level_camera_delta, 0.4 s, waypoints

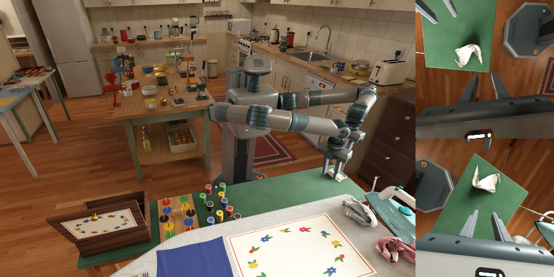R 574 755 835, 13 99 3, 61 -5 -79, 41. L 693 754 983, -7 100 -3, -46 -1 89, 39. Base. Camera 1633, -2 54 84, 100 3 0

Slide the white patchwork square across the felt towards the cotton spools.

R517500500492438501496 L517497513496500507497 B500500500
